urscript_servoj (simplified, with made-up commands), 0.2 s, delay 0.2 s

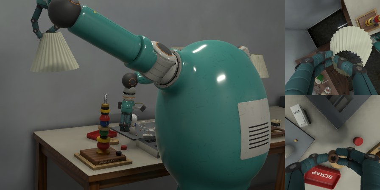R joints 82 38 -80 88 79 -77 -57, 479 -72 61, 1 1 -100, -57 82 0, 14, tips 0 -16 129, 12 14 131, -12 15 131. L joints 132 96 -86 97 -74 115 -100, 390 424 502, 13 17 -98, -61 -76 -22, 0, tips 0 8 145, 12 -6 146, -12 -6 146. Torso joints 474. Base. Camera -885 1181 601, 70 -69 -19, -69 -72 7
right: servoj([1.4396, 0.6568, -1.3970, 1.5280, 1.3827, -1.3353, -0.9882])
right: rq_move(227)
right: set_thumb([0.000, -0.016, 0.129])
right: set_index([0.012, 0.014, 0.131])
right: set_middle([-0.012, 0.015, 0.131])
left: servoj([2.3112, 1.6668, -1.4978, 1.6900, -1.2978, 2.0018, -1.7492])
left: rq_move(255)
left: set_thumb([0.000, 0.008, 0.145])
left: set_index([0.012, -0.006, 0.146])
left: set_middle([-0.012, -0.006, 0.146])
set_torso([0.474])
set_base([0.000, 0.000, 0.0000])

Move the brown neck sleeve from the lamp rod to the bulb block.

right: servoj([1.3720, 0.6163, -1.4247, 1.4471, 1.3271, -1.2698, -1.0303])
right: rq_move(255)
right: set_thumb([0.000, -0.013, 0.127])
right: set_index([0.012, 0.010, 0.128])
right: set_middle([-0.012, 0.010, 0.128])
left: set_thumb([0.000, 0.001, 0.142])
left: set_index([0.012, -0.001, 0.144])
left: set_middle([-0.012, -0.001, 0.144])
